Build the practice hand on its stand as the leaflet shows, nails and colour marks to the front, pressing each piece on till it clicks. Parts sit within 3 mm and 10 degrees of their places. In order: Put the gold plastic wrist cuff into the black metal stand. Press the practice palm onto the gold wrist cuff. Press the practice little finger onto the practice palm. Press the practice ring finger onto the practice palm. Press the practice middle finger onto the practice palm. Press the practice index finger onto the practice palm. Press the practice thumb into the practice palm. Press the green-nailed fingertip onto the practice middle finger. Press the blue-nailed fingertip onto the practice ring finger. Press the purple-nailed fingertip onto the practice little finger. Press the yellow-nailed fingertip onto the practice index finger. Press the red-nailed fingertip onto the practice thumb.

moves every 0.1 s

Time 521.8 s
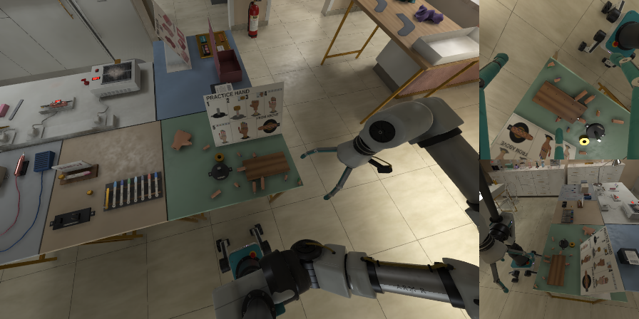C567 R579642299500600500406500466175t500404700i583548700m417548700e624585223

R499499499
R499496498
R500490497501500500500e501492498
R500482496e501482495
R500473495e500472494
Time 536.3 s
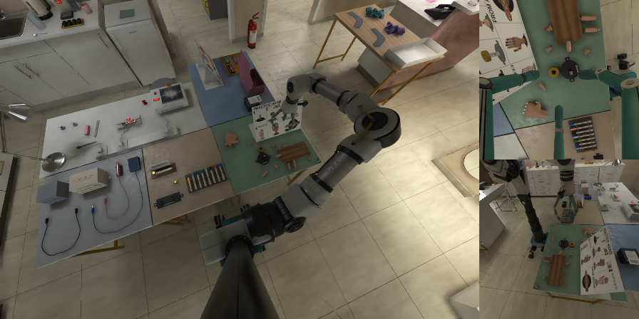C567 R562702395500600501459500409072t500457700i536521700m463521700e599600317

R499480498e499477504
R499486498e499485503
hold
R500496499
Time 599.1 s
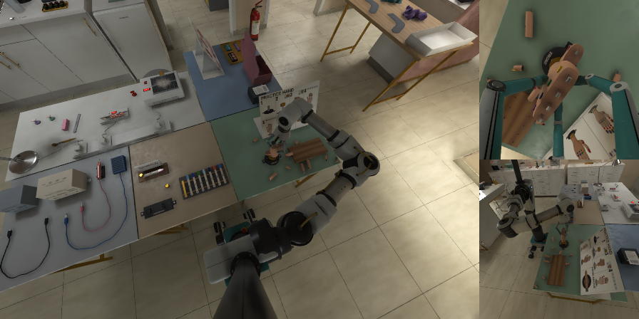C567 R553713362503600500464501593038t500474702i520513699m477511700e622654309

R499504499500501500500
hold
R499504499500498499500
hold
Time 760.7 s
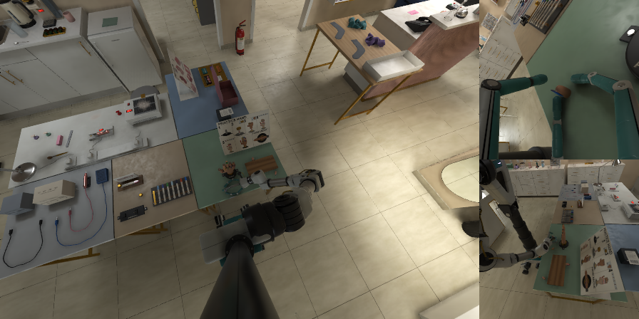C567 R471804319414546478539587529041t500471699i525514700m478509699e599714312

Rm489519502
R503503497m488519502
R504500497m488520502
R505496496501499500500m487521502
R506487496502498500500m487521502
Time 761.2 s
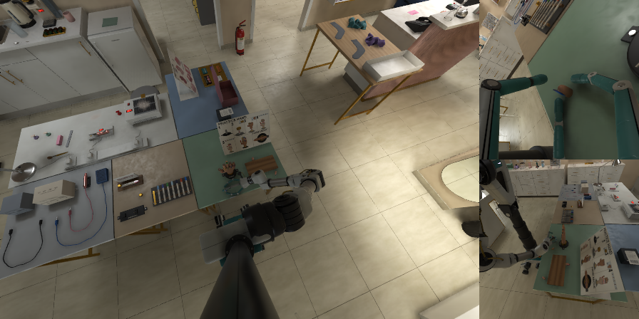C567 R471803318414546477539587529044t500472699i525514700m476514699e600713312

R506479496504496500500m488519502e511482507
R505476495510488501500
R503477494515480503500m495508501
R502482493521471503500m504493500
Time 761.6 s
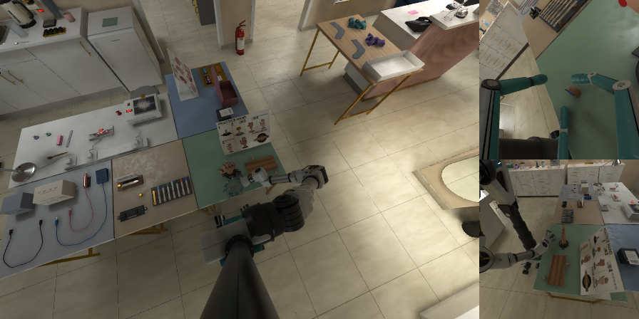C567 R473796317417547471532584544056t500471699i525514700m465531701e602707316

R502486492524466503500m509485499
R501489491527463501500m509486498
R501490490528462500500
R500490490529462498500e476471541
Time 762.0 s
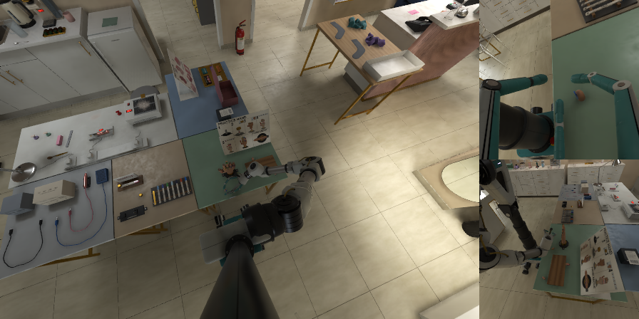C567 R474793313431557456507566575045t500471699i525514700m475515699e597701325

R500490490530462496500m501499500
R499490490531464494500
R499490490532466492500
R499490490533468491500
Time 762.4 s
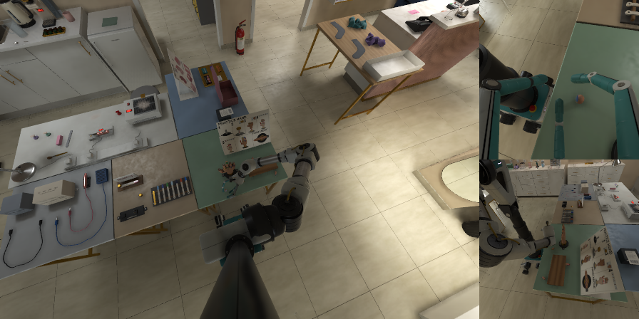C567 R476791309452576456477537590044t500472699i525514700m476514699e587690339

R498491491535470489500
R497493492537473487500e434456541
R494496497538478485500e423467534
R488502507534487481500
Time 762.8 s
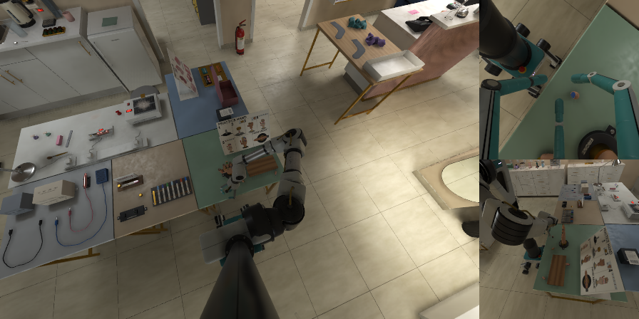C567 R477791308474594480454506588044t500472699i525514700m476514699e568677352

R482507517529495477500
R479509522519502477500
R481508522510506480500
R488505514
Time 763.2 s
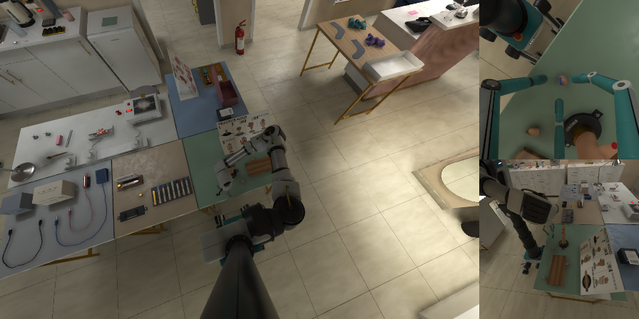C567 R474795317497600500455499589044t500472699i525514700m476514699e543676357

hold
R499500500500501498500
hold
R499499499
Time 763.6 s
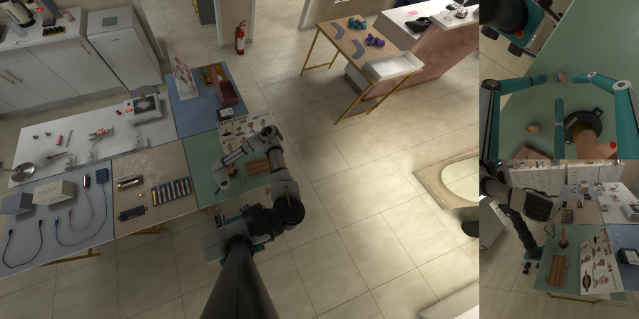C567 R473795318500600500457500590044t500472699i525514700m476514699e539676356

hold
Rt500505500i495497500m504497500
hold
Rt500505500m504498500
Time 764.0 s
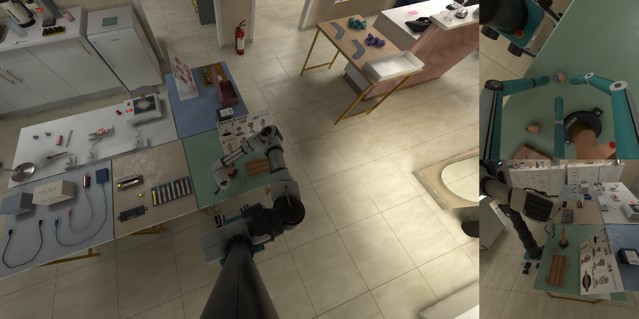C567 R473795318500600500456500590035t500476699i520512700m479512699e539676356

Rt500504499i495497498m505497499
Rt500501500i499500500m501500500
hold
Ri502501501
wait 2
R499503498500501500500
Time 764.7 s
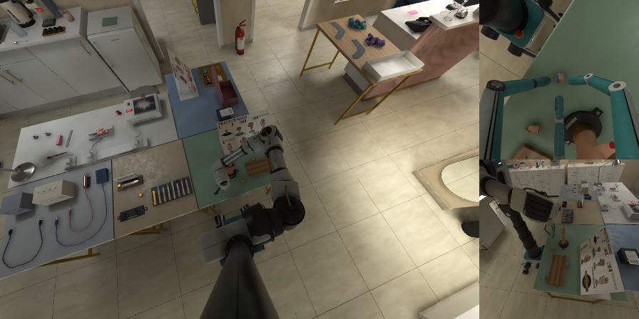C567 R473795318500600500456500590032t500478699i519511700m481511699e539676356

R498508498
R498516498500502499500
R498522499
R499523499
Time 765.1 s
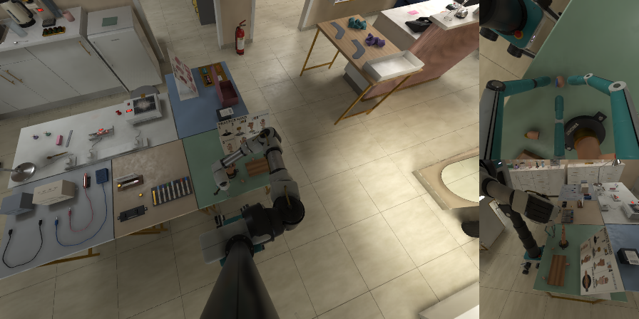C567 R473800318501600500458501591032t500478699i519511700m481511699e537679356

R499520499
R500514499
R499509499
hold
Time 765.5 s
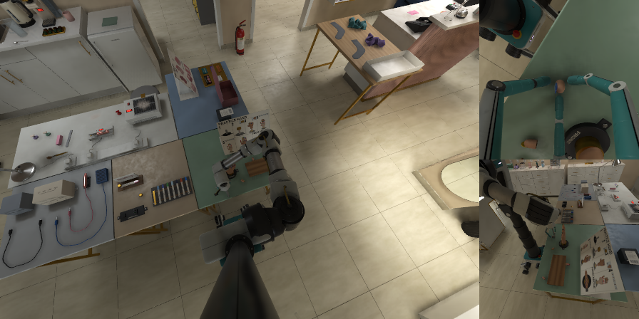C567 R473805318501600500458501591032t500478699i519511700m481511699e536683354

hold
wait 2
Rt500505500i496497500m504498500
R500500499500499500500
Rt500505500i495497500m504497500
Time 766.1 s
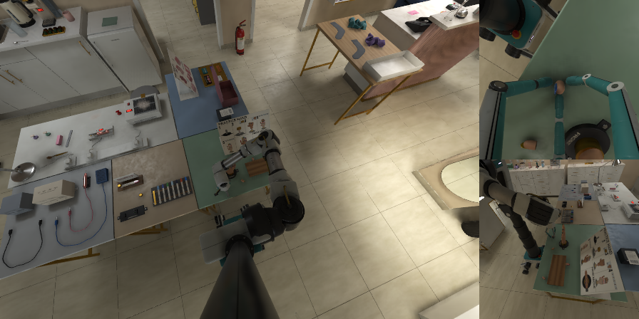C567 R473805318501600500458500591024t500482699i516509700m484510699e536683354

Rt500505500i495498500m504497500
Ri495498500
Rt500505500i495497500m504498500
Rt500505500i495497500m504498500
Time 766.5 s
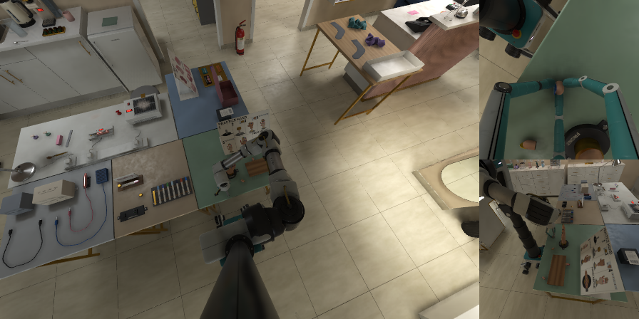C567 R473806318501600500457501590014t500487700i511507700m487507700e536683354

Rt500503499i495497498m504498499
R500497499t500508496i488493494m512493495
R500494499t500514494i481489491m519489491
R500484499t500516494i480488491m521488491
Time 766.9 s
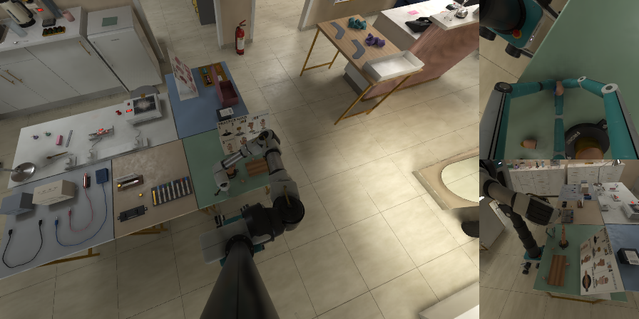C567 R473805318501600500457501590011t500489699i510506699m489506699e537683354

R500472500500501500500
R500457504500503500500t500514495m520488491
R501444508500506500500
R503435512500508500500
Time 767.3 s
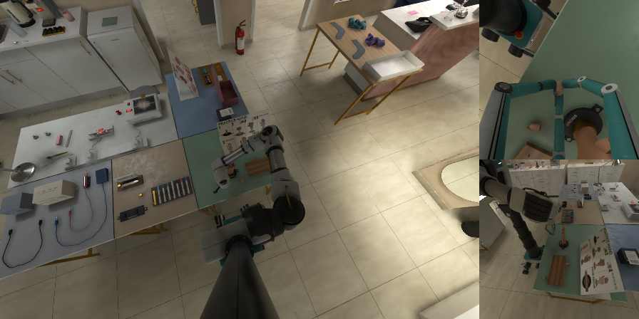C567 R473791320500600500461500592011t500489699i509506699m489506699e540676356

R504430515500509500500
R505429519500510499500
R506429523500510499500e528453503
R507430527500510499500
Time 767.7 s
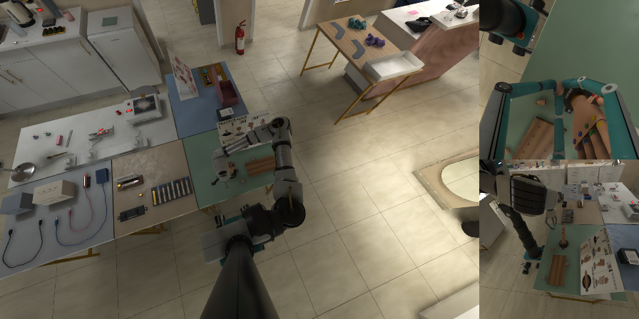C567 R475769327500600500471500596011t500489699i509506699m489506699e548662359

R508432531500509499500
R509435535500509499500
R511439540500509499500
R512449546500510500500
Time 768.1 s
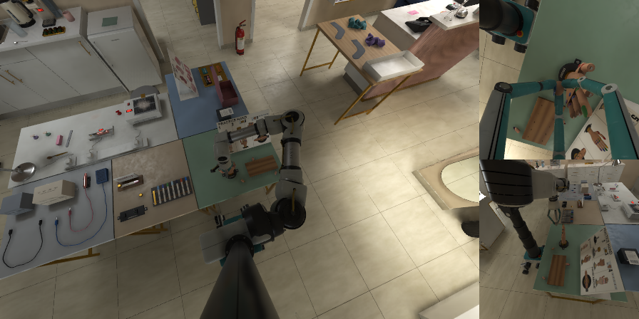C567 R478748339501600500481500598011t500489699i509506699m489506699e558649358

R514462550500509500500
R512479547500508500500
R510494537500507499500
R506503524i480490492
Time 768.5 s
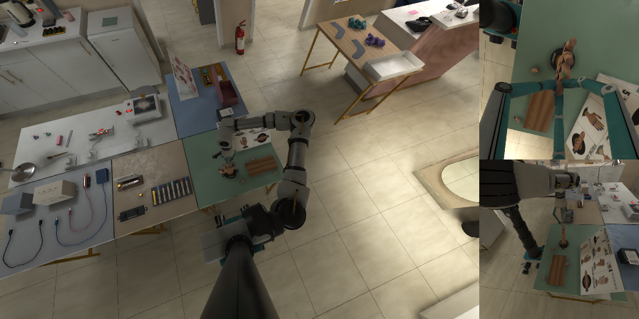C567 R482742353501600499490501599011t500489699i509506699m489506699e566645355

hold
hold
R500500500501500500500
R499499499
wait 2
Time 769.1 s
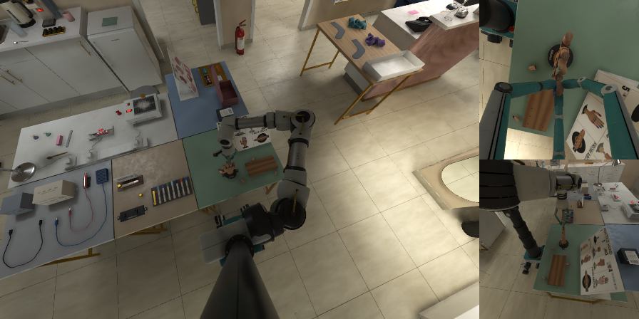C567 R482743355501600500491500600011t500489698i509506699m488506699e567646355

hold
R499499498
hold
R499498498
Re502496499
Ri481489491m521489490
R499499498
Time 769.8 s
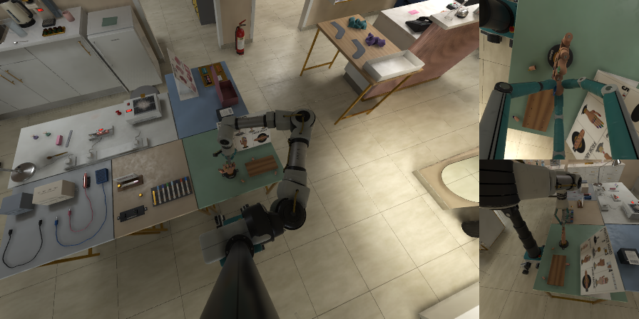C567 R482742355501600500491500600011t500489698i509506699m488506699e567645355

hold
R499500498
R499506498501500498500
R498513498501500497500
